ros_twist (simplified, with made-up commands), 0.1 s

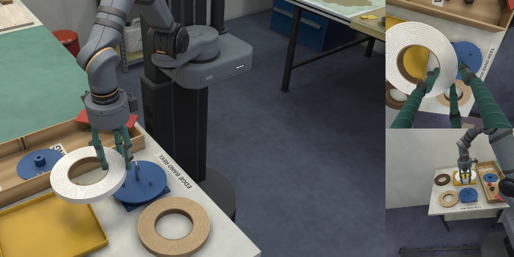R 309 -434 145, 0 2 -100, -82 57 1, 56. Base. Camera 1052 -700 833, -66 45 -61, 56 83 0

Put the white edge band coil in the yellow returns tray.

twist: {linear: {x: 0.011, y: -0.231, z: -0.008}, angular: {x: 0.00, y: 0.00, z: 0.00}}
gripper: {position: 0.043}
cmd_vel: {linear: {x: 0.000, y: 0.000}, angular: {z: 0.00}}
